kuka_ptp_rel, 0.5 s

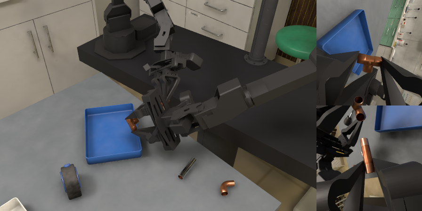R joints 69 11 112 120 -27 141, 310 -37 124, 59 44 -67, -17 -75 -64, 14. L joints 47 33 87 84 25 164, 424 -49 113, 21 -85 -49, -1 -50 87, 38. Camera 815 356 663, -58 -48 -66, -64 77 0

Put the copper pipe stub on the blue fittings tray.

R: PTP_REL {A1 -1.32, A2 -1.11, A3 2.16, A4 -1.18, A5 0.47, A6 -3.36}
R: GRIP(3.9)
L: PTP_REL {A1 -0.23, A2 0.03, A3 -1.23, A4 -7.99, A5 1.10, A6 1.86}
L: GRIP(27.6)
